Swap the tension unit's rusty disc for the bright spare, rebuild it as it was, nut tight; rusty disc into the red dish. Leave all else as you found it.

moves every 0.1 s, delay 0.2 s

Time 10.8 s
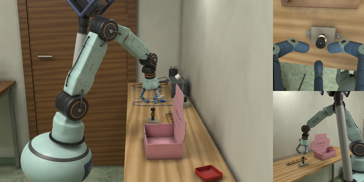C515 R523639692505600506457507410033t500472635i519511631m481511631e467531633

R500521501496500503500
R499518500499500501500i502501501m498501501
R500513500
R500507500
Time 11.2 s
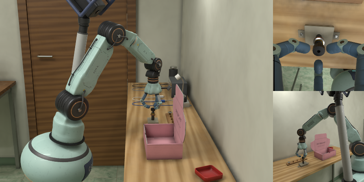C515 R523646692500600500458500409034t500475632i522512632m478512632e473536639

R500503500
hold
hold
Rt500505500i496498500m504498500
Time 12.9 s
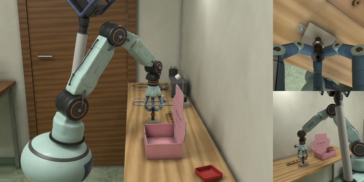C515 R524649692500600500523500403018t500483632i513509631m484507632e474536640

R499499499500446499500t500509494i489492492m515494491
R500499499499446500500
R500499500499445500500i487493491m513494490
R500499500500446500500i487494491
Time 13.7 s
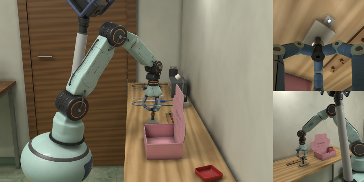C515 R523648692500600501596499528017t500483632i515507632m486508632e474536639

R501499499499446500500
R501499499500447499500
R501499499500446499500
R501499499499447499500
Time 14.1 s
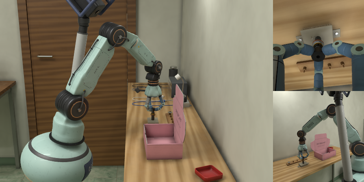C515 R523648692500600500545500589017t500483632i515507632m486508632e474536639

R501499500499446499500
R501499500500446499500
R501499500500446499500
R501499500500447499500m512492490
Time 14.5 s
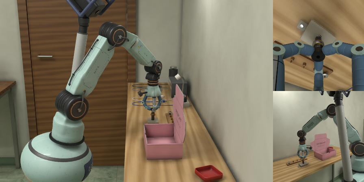C515 R523648692500600500457500590017t500483632i515507632m486509632e474536639

R501499500499447499500
R501499500499446499500
R501499500500447499500
R501499500500446500500
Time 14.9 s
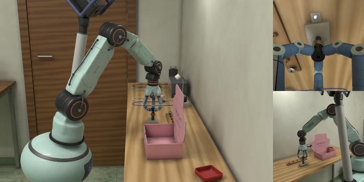C515 R523648692500600500409500541017t500483632i514508632m485508632e474536639

R501499501500446500500
R501499501500449499500
R501499501500469499500
hold
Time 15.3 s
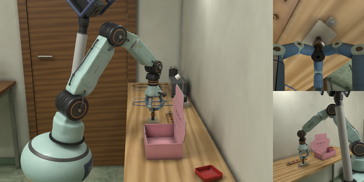C515 R523648692500600500411500454017t500483632i514508632m485508632e474536639

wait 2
Rt500505497i493497496m507496495
Rt500500499i499500500m501500500
R500499501500502500500t500498500i502501500m498501500
R500499500500506500500t500495500i504502500m497502500
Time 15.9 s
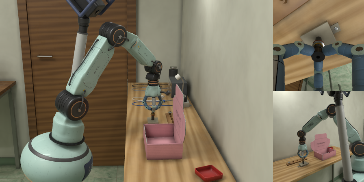C515 R523648692500600500416500446019t500483632i515508632m484509633e474536639

R500500500501524500500m497501499
R500500500501543501500
R500500500500551501500m498501500
R500500500500554501500i501501500
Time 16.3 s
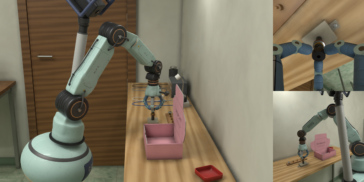C515 R523648692500600501401500488026t500478632i518510632m482510632e474536639

R500500500500555500500t500499501
R500500500500555500500i501501501
R500500500501554501500
R500500500501553501500
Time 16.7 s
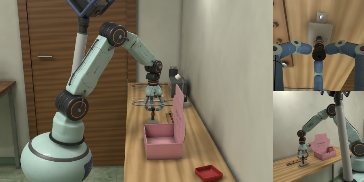C515 R524648692500600500418500557028t500477632i519511632m481511632e474536639

R500500500500554500500
R500500500500554500500
R500501500501554501500
R500500500501555501500
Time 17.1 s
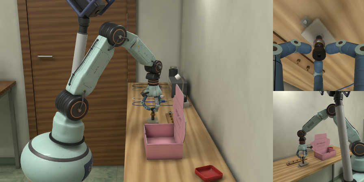C515 R524648692500600500484500599029t500477633i519511633m481511632e474536639

R500500500501554501500
R500500500500553500500
R500500500500553500500
R500500500501555501500
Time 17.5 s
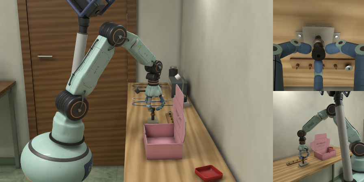C515 R524648692500600500569500572029t500477633i519511633m481511632e474536639

R500500500501554501500
R500500500500553500500
R500500500500554500500
R500500500501554501500
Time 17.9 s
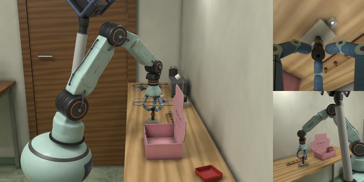C515 R524648692500600500600500499029t500477633i519511633m481511632e474536639

R500500500501554501500
R500500500500553500500
R500500500500555500500
R499500500501554500500
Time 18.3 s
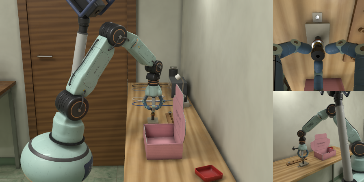C515 R524648692500600500575500434029t500477633i519511633m481511632e474536639

R500500500501553500500
R500500500501555501500
R500500500500555501500
R500500500500551500500
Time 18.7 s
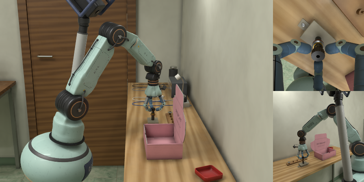C515 R523648692500600501492501400029t500477633i519511633m481511632e474536639

R500500500500531500500
hold
hold
hold
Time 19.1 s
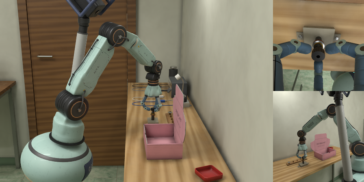C515 R523648692500600500456500410029t500477633i519511633m481511632e474536639

Rt500506500i495497500m504498500
R500501500500499500500
Rm504498500
R500500500500495500500t500504500i495497500m504498500
R500500500500476500500t500500499i498499498m502499499
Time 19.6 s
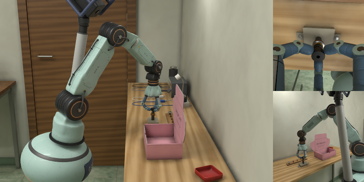C515 R523648692500600500457500410021t500482633i515509633m483510633e474536639

R500500500500457499500t500503497i494496495m506497496
R500501500500448499500t500506495i491494492m509495493
R500500501499446500500i491494493
R500499500499446500500
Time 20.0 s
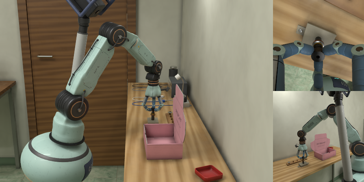C515 R523649692500600500510500401018t500483632i514508632m485509632e474536639

R500499500500446499500
R500499500500447499500i492495495m508495495
R500499500499446500500
R500499500499446500500
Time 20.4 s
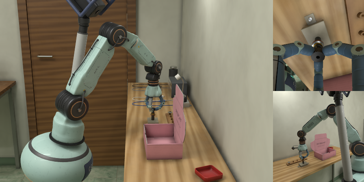C515 R524649692500600500585500448018t500483632i514508632m485509631e474536639

R500499500500446500500
R500499500500445499500
R500499499500446499500
R500499499499447500500
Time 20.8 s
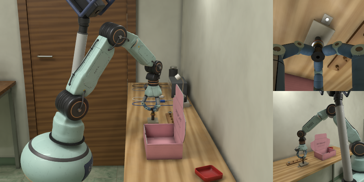C515 R523649692500600500597499526018t500483632i514508632m485508632e474536640

R500499499499446500500
R500499499500445499500
R500499499500445499500
R501499499499445499500
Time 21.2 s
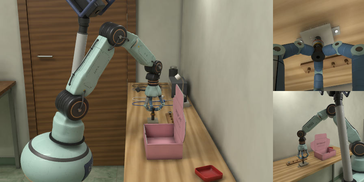C515 R523648692500600501547499588018t500483632i514508632m485509632e474536639

R501499500499446500500
R501499500499447500500
R501499499500446499500
R501499500500447499500
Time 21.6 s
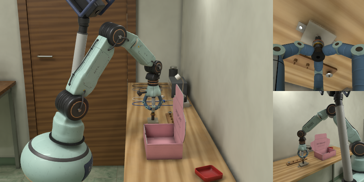C515 R523648692500600500468500595018t500483632i514508632m485509632e474536640

R501499500500446499500
R501499500499446500500i492494494
R501499500499446499500
R501499500500446499500
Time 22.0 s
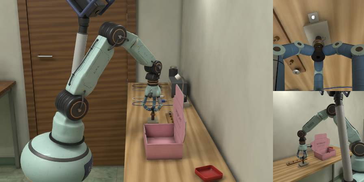C515 R523648692500600500409500541018t500483632i514508632m485509632e474536639

R501499500500446500500
R501499500499445500500
R501499501500450499500
R501499501500469499500
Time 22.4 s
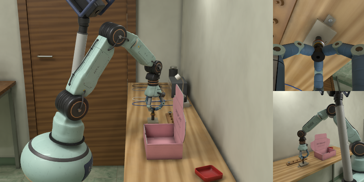C515 R523648692500600500407500462018t500483632i514508632m485509632e474536639

R501499500500489500500
R501499501500498500500i492494494m507494494
hold
Rt500504498i494495496m506495496
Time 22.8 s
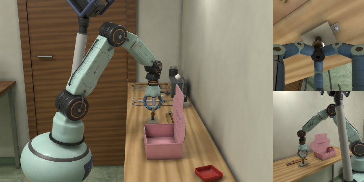C515 R523648692500600500416500445018t500483632i514508632m485509632e474536639

Rt500501499i498498499m502498499
R501499501500501500500t500499500i501500500m499501500
R501499501500502500500t500497500i503501500m497502500
R500500501500506500500t500496500i503502500m497502500
R500500500500524500500
R500500500501543501500m499500500
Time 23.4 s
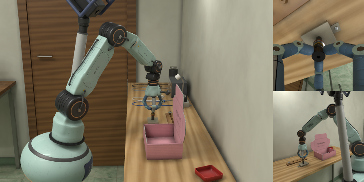C515 R523648692500600500414500449024t500480632i517510633m483511632e474536639

R500500500501553501500i502501500m499500500
R500500500500555501500
R500500500500554500500
R500500500500553500500t500499501
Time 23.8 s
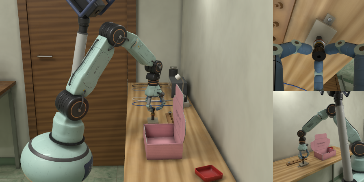C515 R523648692500600500402500519027t500478632i519511633m481511632e474536639

R500500500501553501500
R500500500501554501500
R500500500500554501500
R500500500500554501500
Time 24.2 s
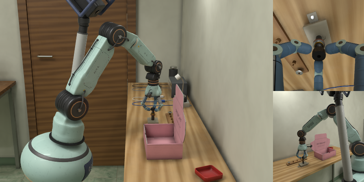C515 R524648692500600501446500584029t500477633i519511633m481511632e474536639

R500500500500554500500
R500500500501555500500
R500500500501554500500
R500500500501553501500
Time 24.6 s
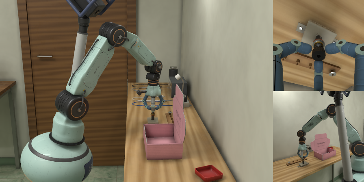C515 R523648692500600500535499594029t500477633i519511633m481511632e474536639

R500500500501553501500
R500500500500554501500
R500500500500555501500
R500500500501553500500
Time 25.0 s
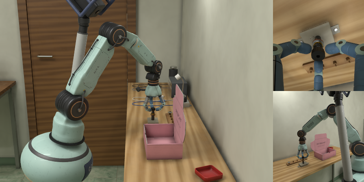C515 R523648692500600500588500547029t500477633i519511633m481511632e474536639

R500500500501554500500
R500500500500554501500
R500500500500554501500
R500500500501554500500
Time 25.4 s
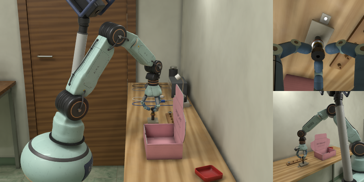C515 R523648692500600500595500469029t500477633i519511633m481511632e474536639

R500500500501554500500
R500500500500554501500
R500500500500555501500
R500500500500554500500
